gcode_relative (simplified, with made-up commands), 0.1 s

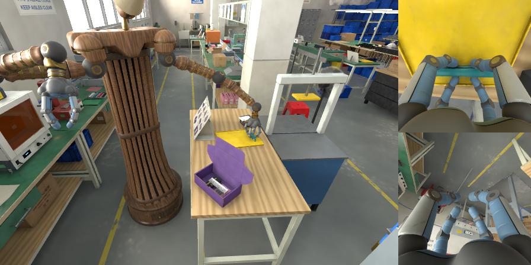R 550 -468 632, 45 -22 -87, 67 72 17, 37, tips 0 -28 179, 28 -1 179, 0 28 178, -28 0 179. L 464 860 26, 0 0 -100, -94 -35 0, 47, tips 0 32 179, 35 0 179, 0 -34 179, -35 0 179. Base. Camera 1403 -408 1019, -69 48 -54, 58 82 0

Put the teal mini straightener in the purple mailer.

T1 G91 G1 X0.0 Y0.0 Z0.0 A0.0 B0.0 C0.0 S36.9
T2 G91 G1 X0.0 Y0.0 Z0.0 A0.0 B0.0 C0.0 S37.0
T2 M100 (thumb) 0.0 -2.1 0.0
T2 M100 (index) -1.5 0.0 0.1
T2 M100 (middle) 0.0 1.6 0.1
T2 M100 (ring) 1.5 0.0 0.1
